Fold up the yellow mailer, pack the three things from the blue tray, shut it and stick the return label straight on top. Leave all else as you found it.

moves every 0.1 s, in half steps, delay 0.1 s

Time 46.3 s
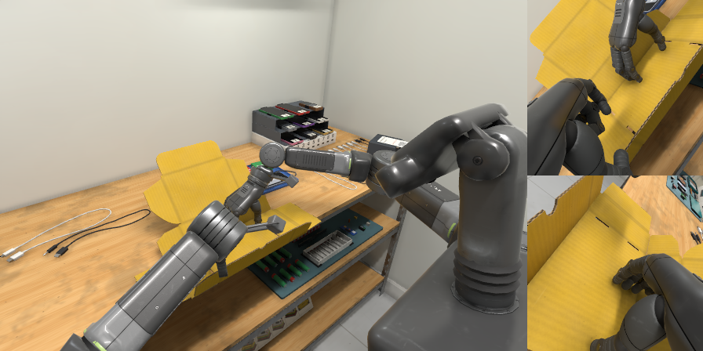C528 R493637423499600500422500437077t515501624i521592626m504593625r487595622l473594607e586594431 L482619376497599515523516404030t516484607i516422608m506456574r490460566l478461560e450599284

L463482448504540500500
L462488446504540500500
L463494448503540498500
L465498447504540500500
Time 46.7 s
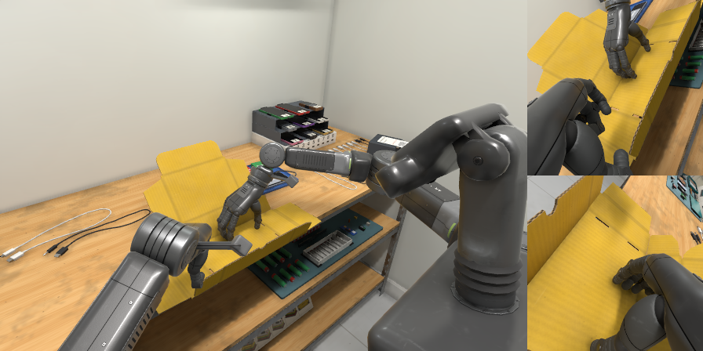C528 R493637423499600500422500437077t515501624i521592626m504592625r487595622l473594607e586594431 L475616366502598518498518402030t516484607i516422608m506456574r490460566l478461560e451600266

L468504449504540500500
L469508451504540500500
L470514452503540501500
L471516454504540500500
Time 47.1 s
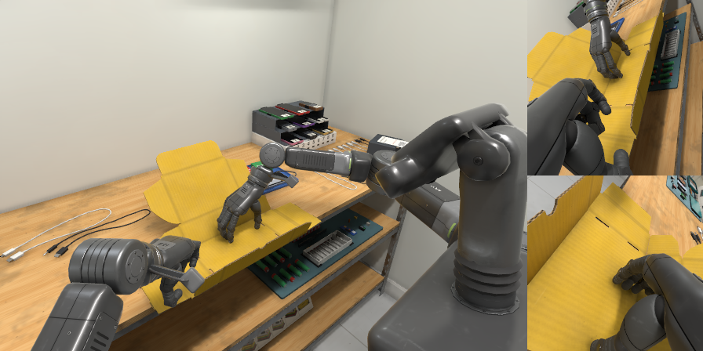C528 R493637423499600500422500437077t515501624i520592626m504592625r487595622l473594607e586594431 L469617356507598520473522406030t516484607i516422608m506456574r490460566l478461560e454602253

L472520456504540500500
L477518465504534500500
L489512481
L497504495500508500500
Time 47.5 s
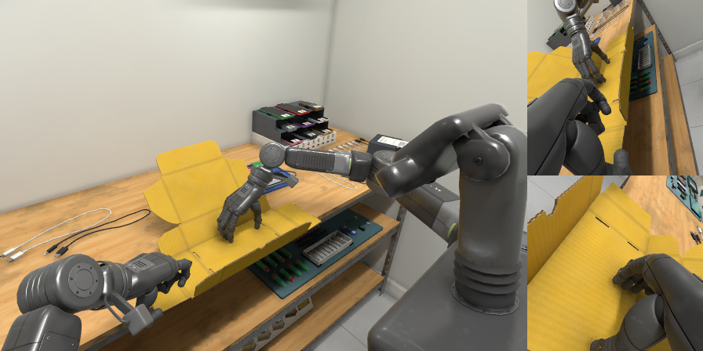C528 R493637423499600500422500437077t515501624i520592626m504592625r487595622l473594607e586594431 L464620349512597521452525416030t516484607i516422608m506456574r490460566l478461560e457603248

L501500502
hold
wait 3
L504500502
hold
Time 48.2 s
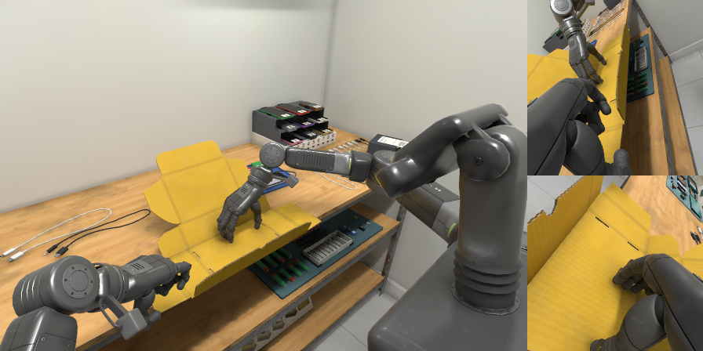C528 R493637423499600500422500437077t515501624i520592626m504592625r487595622l473594607e586594431 L464621348512597521450524417030t516484607i516422608m506456574r490460566l478461560e457603248

hold
hold
Li500499500
Lt512494502i500492503m500500505r500500501
Lt537476502i501475508m499492528r500501513l500501503
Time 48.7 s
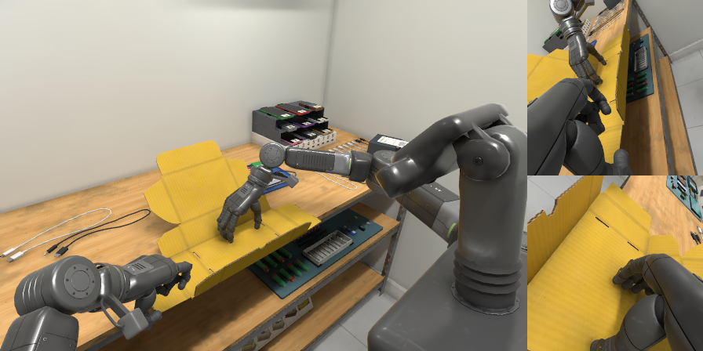C528 R493637423499600500422500437077t515501624i520592626m504592625r487595622l473594607e586594431 L465621348512597521450524417030t516484607i516421608m506456575r490460566l478461560e457603248

Lt550456492i503450498m497452550r497477546l497494527
Lt541440476i508451490m498407532r493427548l488462544
Lt511438467i508468487m500406501r493397514l478427526
Lt489452471i507486490m501442480r496425489l483426497
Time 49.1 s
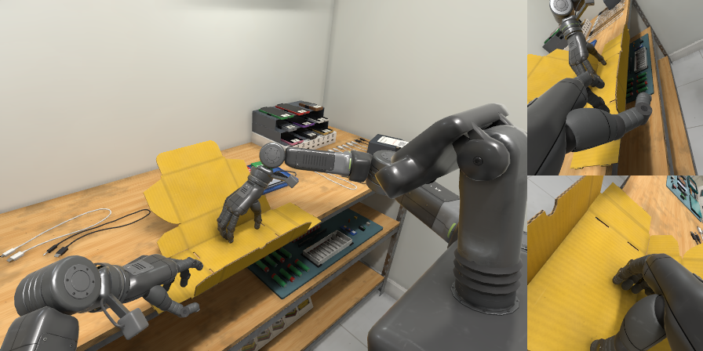C528 R493637423499600500422500437077t515501624i520592626m504592625r487595622l473594607e586594431 L465621348512597521450524417037t569444602i519373609m504410627r487436614l476454590e457603248

Lt488476484l495456484
Lt491495500i503501501m500502501r500497496l500488492
Lt494507511i503509509m500541519r501517510l501503503
Lt488514517i502522517m500592502r504571513l506536516
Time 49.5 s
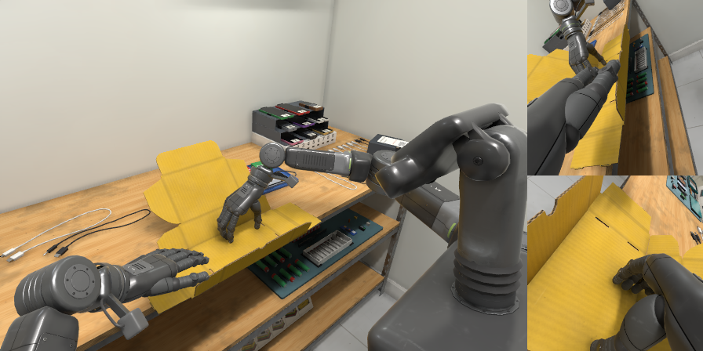C528 R493637423499600500422500437077t515501624i520592626m504592625r487595622l473594607e586594431 L465621348512597521450524417025t560399576i527361601m504356611r483363604l459382590e457603248

Lt480518516i502526517m501597456r507597476l516573498
Lt478516510m502560439r506575444l517572463
Lt485509503i500510505m501515457r503529445l505541453
Lt492502499m500500486l506508467
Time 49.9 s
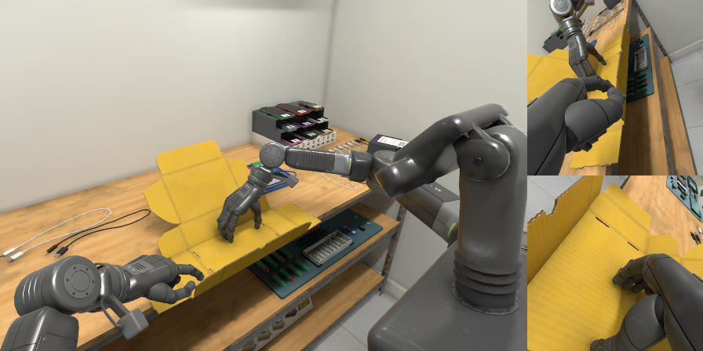C528 R493637423499600500422500437077t515501624i520592626m504592625r487595622l473594607e586594431 L465621348512597521450524417000t537418594i529388620m506461572r490464574l473463575e457603248

Lt498502500m500499496r500498493
L503504501t500502501r500499498l501499496
L517528506e502498496
L534556515m500500499l500500499e503504494
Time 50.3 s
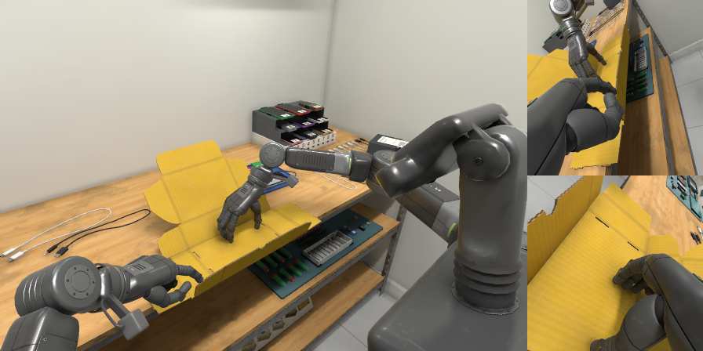C528 R493637423499600500422500437077t515501624i520592626m504592625r487595622l473594607e586594431 L465621348512597521450524417000t533421594i529390621m506459565r490462559l478462555e457603248

L536578523
L528584528500502500500
L515560522
L507528512
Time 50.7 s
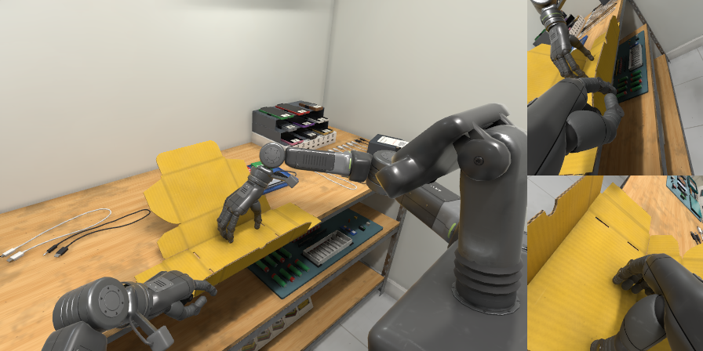C528 R493637423499600500422500437077t515501624i520592626m503592625r487595622l473594607e586594431 L471636352513597521450524417000t533422595i529390621m506460564r490462559l478463555e457605248

hold
hold
hold
L479494516
L458490531
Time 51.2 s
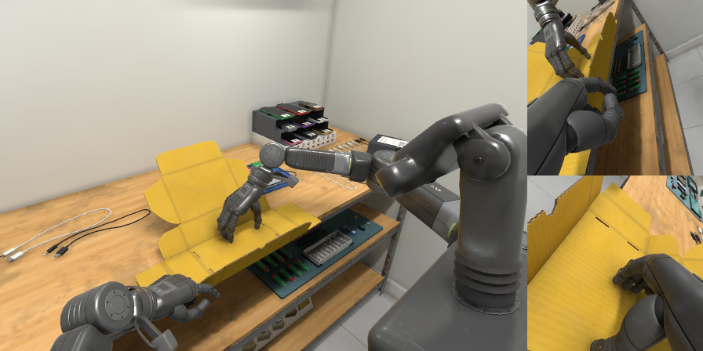C528 R493637423499600500422500437077t515501624i520592626m503592625r487595622l473594607e586594431 L471637353513597521450524417000t533422595i529390621m506460564r490462559l478463555e457607249

L446484550
L450482561
L462484570e479506576
L478490575
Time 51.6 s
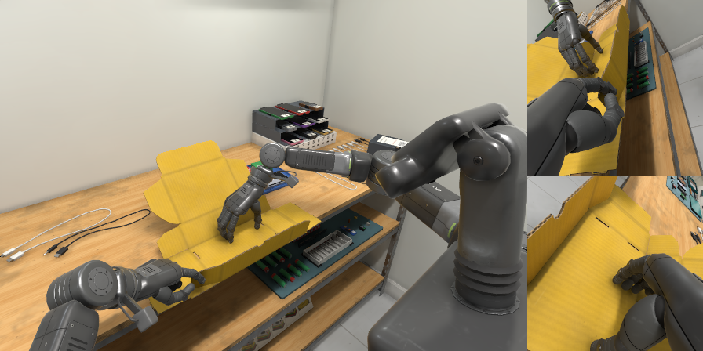C528 R493637423499600500422500437077t515500624i520592626m503592625r487595622l473594607e586594431 L462635363513597521449524417000t533422595i529391621m506460564r490462559l478463555e454609258

L500496572
L520500567
L542500557i499498500
L557500546
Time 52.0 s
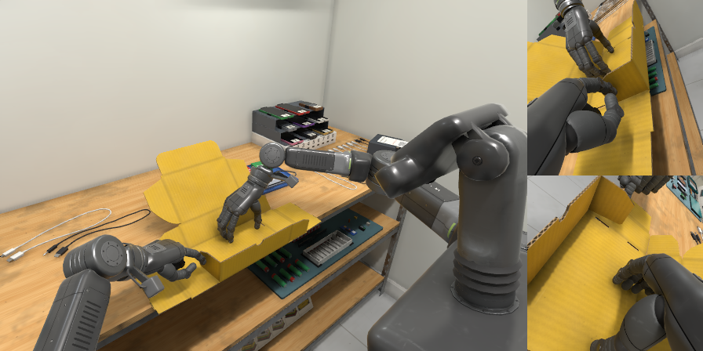C528 R493637423499600500422500437077t515500624i520592626m504592625r487595622l473594607e586594431 L461634374513597520449524417000t533422595i529391622m506460564r490462559l478463555e451610272

L567504528
L570512513i500498499
L567518496i501498499e500500493
L555518487i501498499
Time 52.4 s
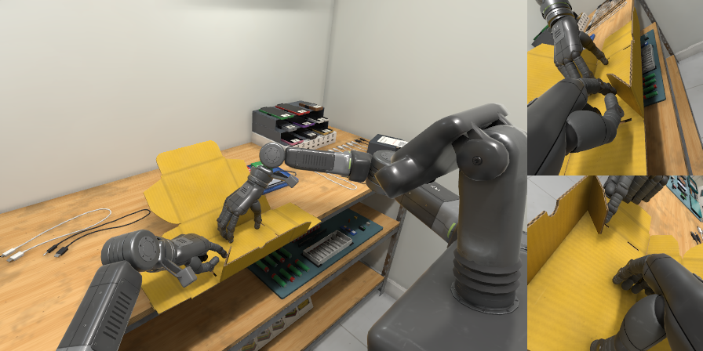C528 R493637423499600500422500437077t515501624i521592626m504592625r487595622l473594607e586594431 L474635381513597521450524417000t533422595i528390621m506460564r490462559l478463555e451611277

L508496491
L464472498i501500500
L433454504
L428454507i501502500
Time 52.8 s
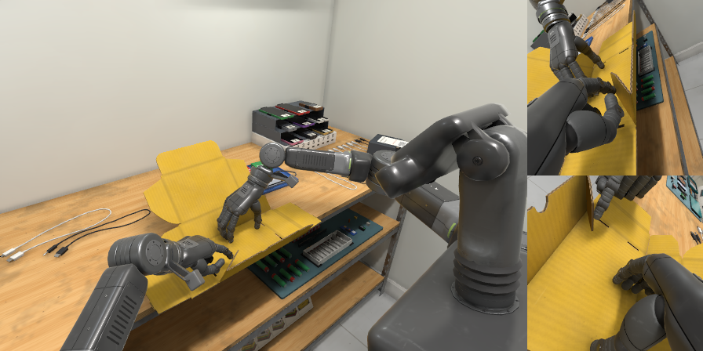C528 R493637423499600500422500437077t515501624i520592626m504592625r487595622l473594607e586594431 L476635379512597521450524417000t533422595i528388621m506460564r490462559l478463555e451610276

L423468514500496500500
L416484518500490500500i500501500
L411498503498486501500
L409500479498484501500e499492482
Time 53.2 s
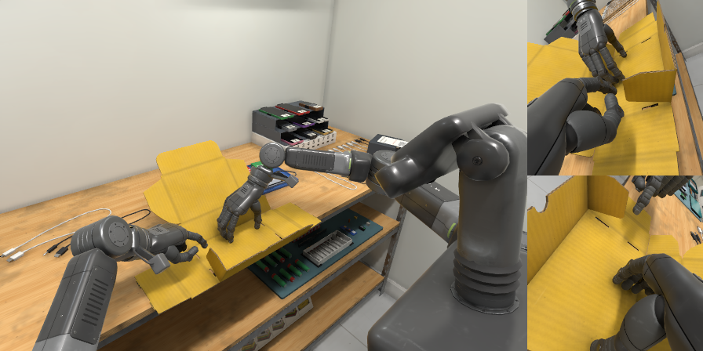C528 R493637423499600500422500437077t515501624i521592626m504592625r487595622l473594607e586594431 L461629381512597521452525416000t533422595i529390621m506460564r490462559l478463555e450609279

L412502456501486502500e501492462
L415504449501486502500e502494460
L419514475500490500500e501498490
L419524508e499506531
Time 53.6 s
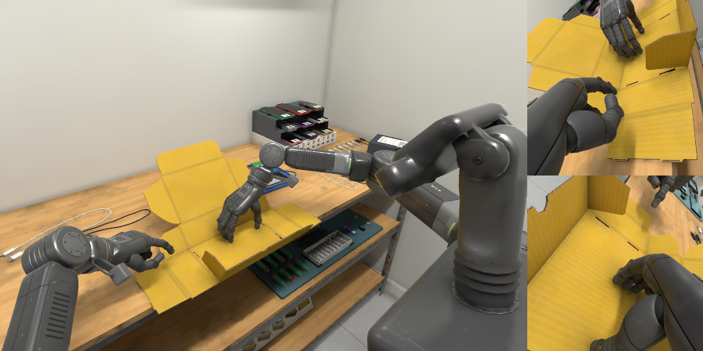C528 R493637423499600500422500437077t515501624i521592626m504592625r487595622l473594607e586594431 L444629375510597522460524412000t533422595i529390621m506460564r490462559l478463555e450607274

L425532541500496500500
L435534559
L448534569499496503500
L463530577
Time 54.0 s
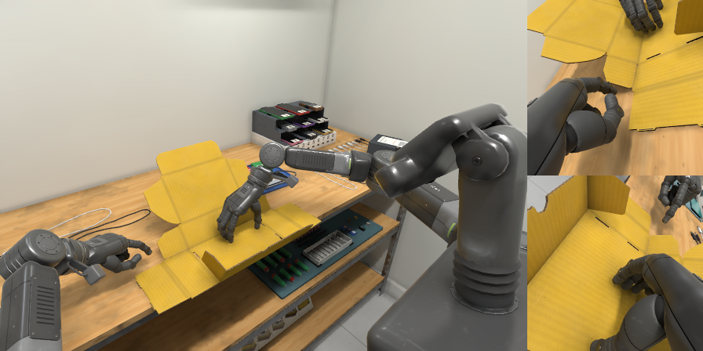C528 R493637423499600500422500437077t515500624i521592626m504592625r487595622l473594607e586594431 L428635381510597523463525410000t533422595i529390621m506460564r490462559l478463555e450609284

L492524569498502501500
L519518556500510500500
L534514547501514502500
L539510540501516502500
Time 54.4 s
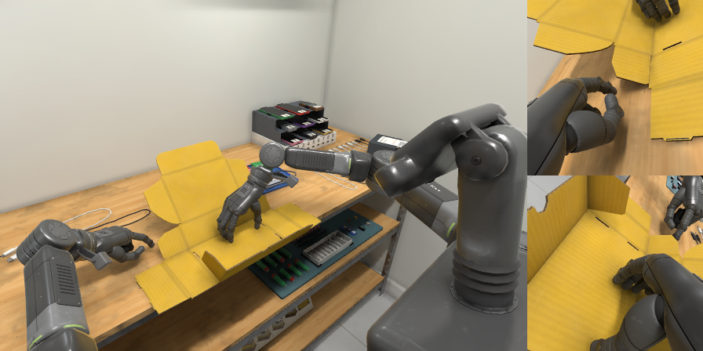C528 R493637423499600500422500437077t515500624i521592626m504592624r487595622l473594607e586594431 L427640393510597522460524411000t533422595i529390621m506460564r490462559l478463555e453609300

L533496513500516500500
L529478483500518500500e496490489
L529464462e487488457
L539460459
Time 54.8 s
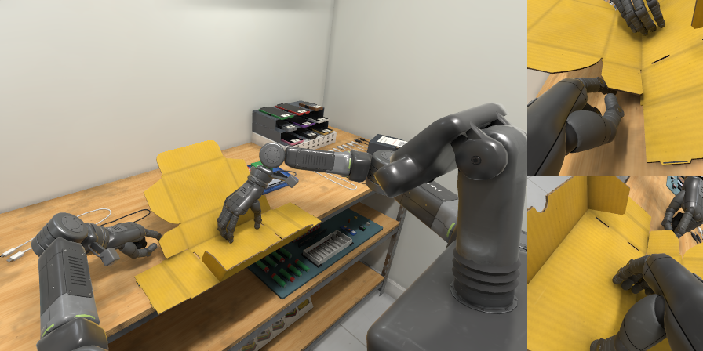C528 R493637423499600500422500437077t515501624i521592626m504592624r487595622l473594607e586593431 L433639395512597521451524416000t533422595i528390621m506460564r490462559l478463555e454610303

L552462466500502500500
L561466478
L567476496
L568484514
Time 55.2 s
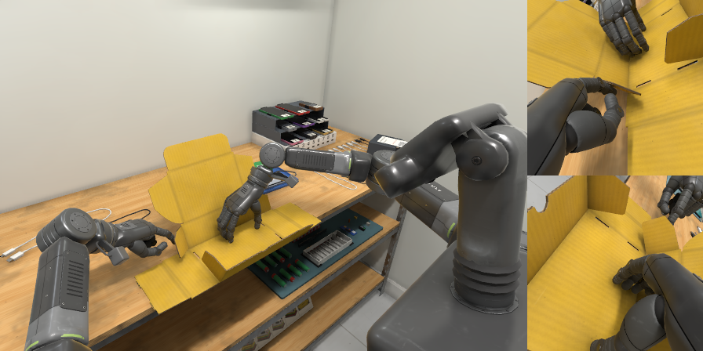C528 R493637423499600500422500437077t515501624i521592626m504592624r487595622l473594607e586594431 L441632389512597521450524417000t533422595i528391621m506460564r490462559l478463555e451608293

L563494533i501499500
L554502550e506498534
L541514559i501498500e508500546
L529524562
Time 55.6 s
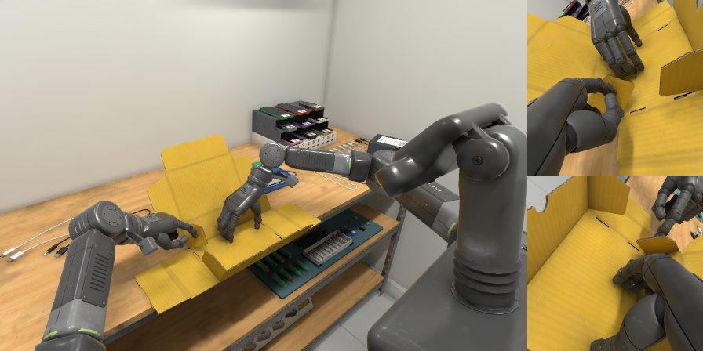C528 R493637423499600500422500437077t515501624i521592626m504592624r487595622l473594607e586594431 L454631396512597521450524417000t533422595i529391622m506460564r490462559l478463555e451609294

L514536557i501498499
L505538548
L499528531
hold
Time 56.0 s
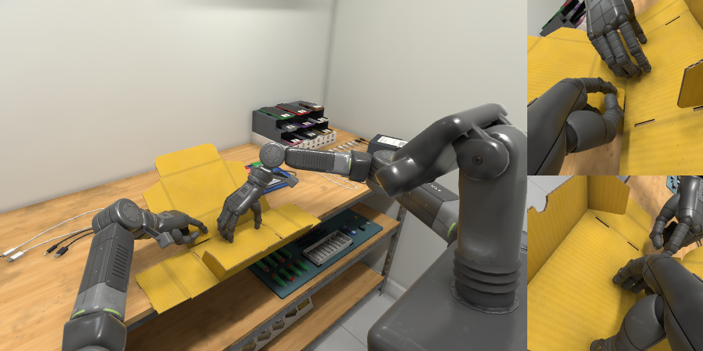C528 R493637423499600500422500437077t515501624i521592626m504592624r487595622l473594607e586594431 L457637406513597520450524417000t533422595i530389621m506460564r490462559l478463555e454610303

L499500503i499500500
hold
Li498500500
L501486481
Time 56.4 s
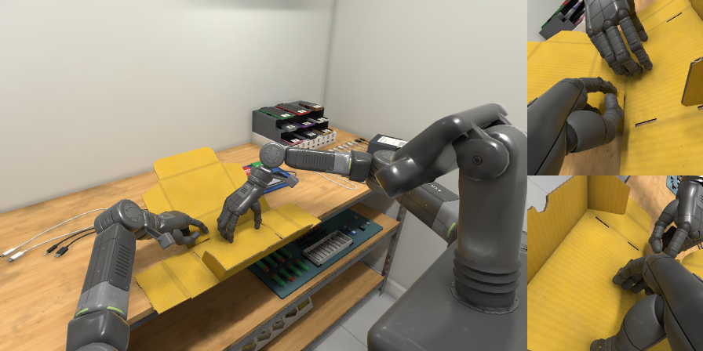C528 R493637423499600500422500437077t515501624i521592626m504592624r487595622l473594607e586594431 L457638406512597521450524417000t533422595i530389621m506460564r490462559l478463555e454611305

L499464445i498501500
L491448413i499501501
L481446395i500501501
L469460393e486482409
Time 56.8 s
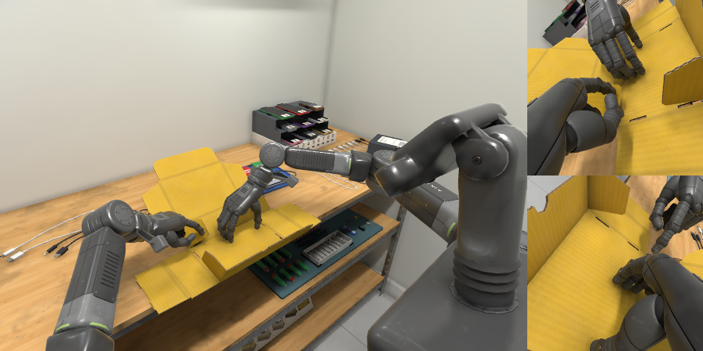C528 R493637423499600500422500437077t515501624i521592626m504592624r487595622l473594607e586593431 L456631395512597521450524417000t533422595i528389621m506460564r490462559l478463555e452610297

L453474395e491486413
L439488399e496490421
L432498406
L449508412503494498500
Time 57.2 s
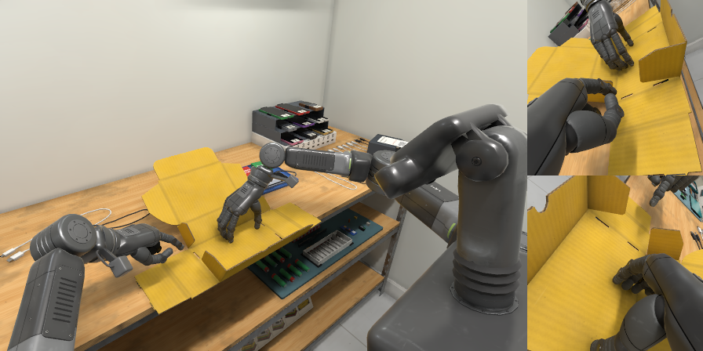C528 R493637423499600500422500437077t515501624i520592626m504592624r487595622l473594607e586594431 L448627378512597521450524417000t533422595i528390622m506460564r490462559l478463555e450607279

L492516419510484494500
L531526422515476494500
L551528429518474492500
L558534437519472493500
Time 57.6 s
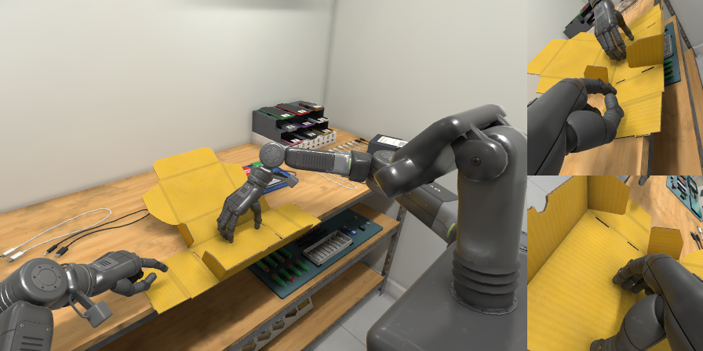C528 R493637423499600500422500437077t515500624i521592626m504592625r487595622l473594607e586594431 L445630360512595529460532414000t533422595i528390622m506460564r490462559l478463555e453609260

L560542444518472492500
L564550454519472493500
L565558465521472492500
L553548479517478493500
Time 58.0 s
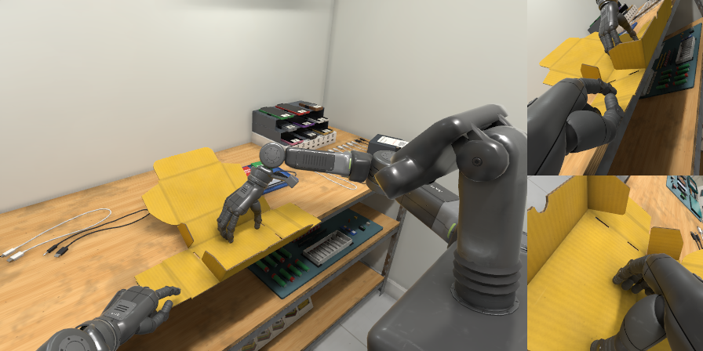C528 R493637423499600500422500437077t515500624i520592626m503592625r487595622l473594607e586594431 L457638350509590543478544413000t533422595i528390622m506460564r490462559l478463555e463603237

L527528491509486495500
L507508500
hold
hold
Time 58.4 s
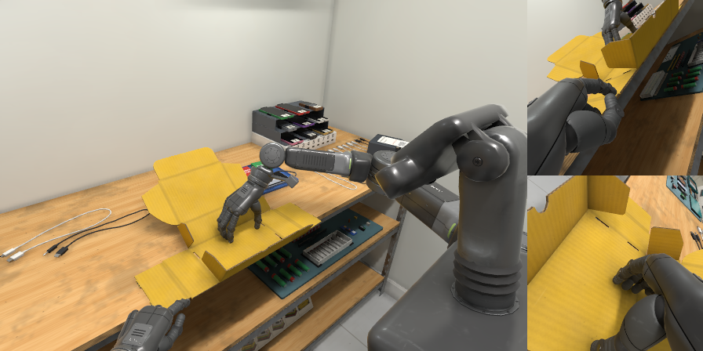C528 R493637423499600500422500437077t515500624i520592626m503592624r487595622l473594607e586594431 L462643348508587549486550414000t533422595i528390622m506460564r490462559l478463555e467598230

L503542510
L507578517
L506572531
L503532545
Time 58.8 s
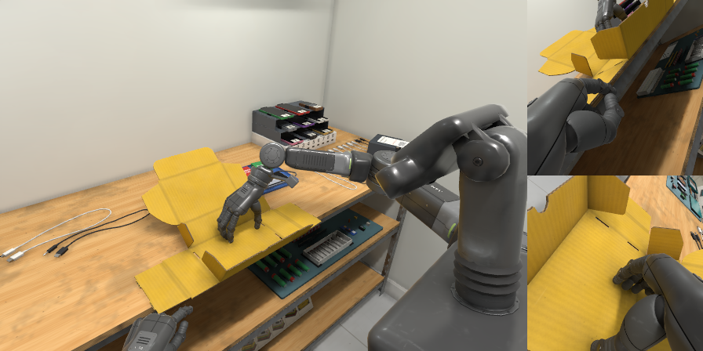C528 R493637423499600500422500437077t515500624i520592626m503592625r487595622l473594607e586594431 L463653350508587549486550414000t533422595i528390622m506460564r490462559l478463555e466601232

L499504554
L498496552e477520541
L494480534500502500500
L493460516500504500500
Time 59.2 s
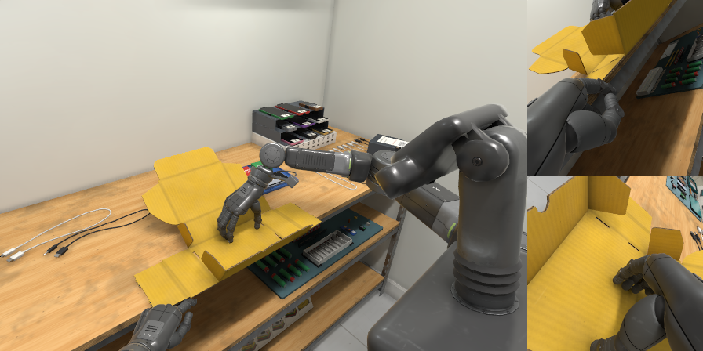C528 R493637423499600500422500437077t515500624i520592625m503592624r487595622l473594607e586594431 L463654359508587549486550415000t533422595i528390622m506460564r490462558l478463555e462608239

L497444506496504500500i501499499
L501432509492504502500
L508430514489506502500i500498499
L518434520489506502500i500496498
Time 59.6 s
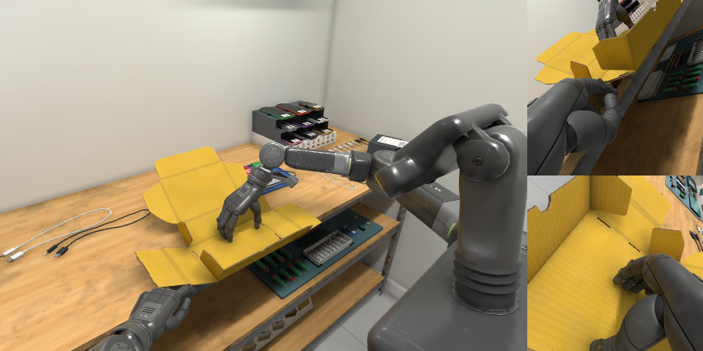C528 R492637423499600500422500438077t515501624i520592625m503592624r487595622l473594607e586594431 L462644360509588547483547414000t533422595i529393623m506460564r490462559l478463555e460606241

L528442528489506502500i500495498
L534450531489504502500
L537464536489504502500i500495498
L536474535490504503500i501495498
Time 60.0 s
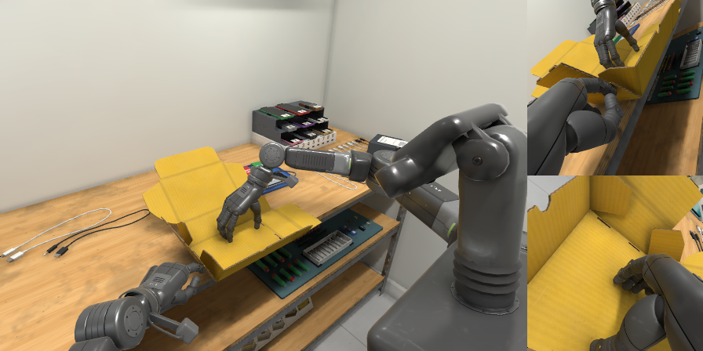C528 R493637423499600500422500438077t515501624i520593625m503592624r487595622l473594607e586594431 L466635364509591541480542411000t533422595i528392622m506460564r490462559l478463555e457605247

L526486524
hold
Li502494498
L503500501500502500500
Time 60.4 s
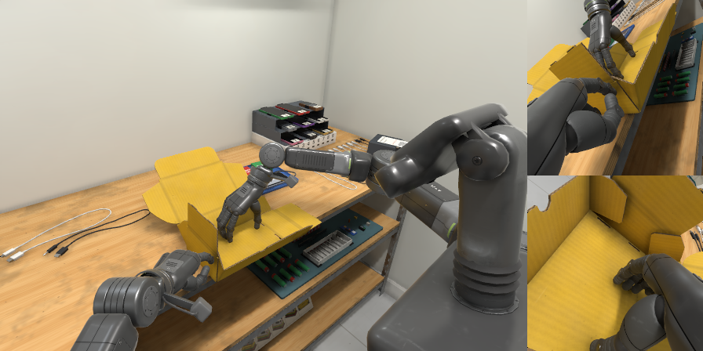C528 R492637423499600500422500438077t515501624i520593625m503592624r487595622l473594607e586594431 L471632369509593536478537410000t533422595i528391622m506460564r490462559l478463555e455606253

hold
Li502496498
hold
L492502491
L475510473i503497498
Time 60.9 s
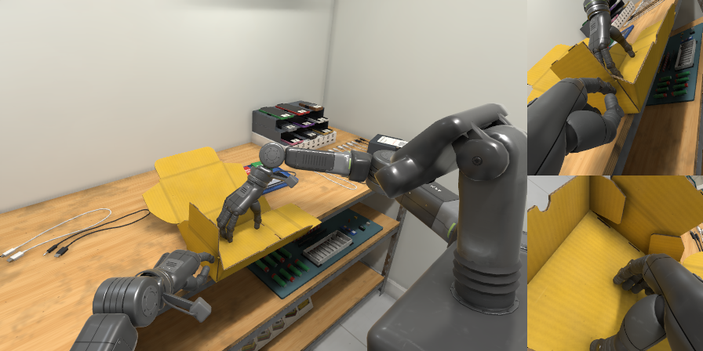C528 R493637423499600500422500438077t515501624i520593625m503592624r487595622l473594607e586594431 L471632369509593536477537410000t533422595i528389621m506460564r490462559l478463555e455606253

L464520458
L467530454
L486520443i501498499
L516492428i499501501
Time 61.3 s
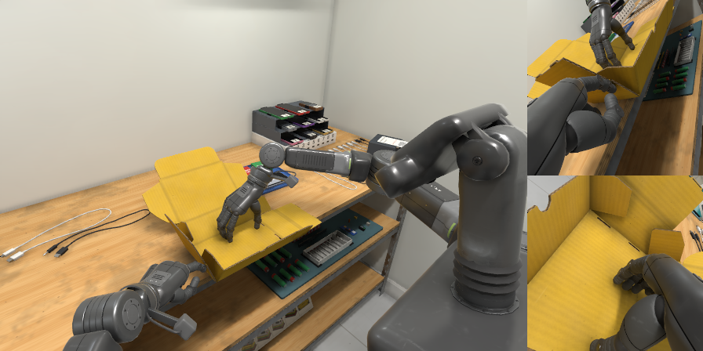C528 R493637423499600500422500438077t515501624i520593625m503592624r487595622l473594607e586594431 L465635362509593537477538410000t533422595i531387619m506460564r490462559l478463555e457605247

L536460438497504502500i498503502
L539440475491512505500i498504502
R511508498 L534432515487518505500
R513468499e498470497 L529430539485522506500e456502576
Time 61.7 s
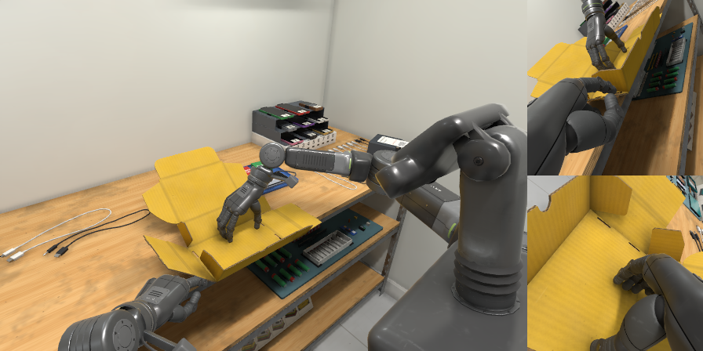C528 R493637423499600501422500438077t515501624i519593625m503593624r487595622l473594607e586594431 L470630351509593535474536410000t533422595i529389621m506460564r490462559l478463555e462601237

R515424498t500499500m502501501e497446495 L527434547486522508500
R514386496t501498500i501501500 L529434550486522508500
R531386498501502502500 L528442553486520508500
R557410506497508506500t500499500 L524450562486520508500
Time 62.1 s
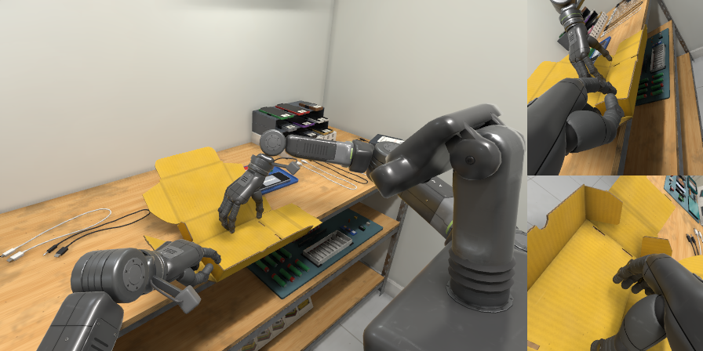C528 R494626423502600501422503437079t515500624i521594626m504594625r487595622l473594607e587586431 L474618359508597524460526412000t533422595i529390621m506460564r490462559l478463555e454601253

R586434517493512508500 L520460571486522508500
R606456520493514511500e621496525 L519466577484522509500
R614478517493514511500e631506519 L514474577487522510500
R619494514493514511500 L511480579487520510500
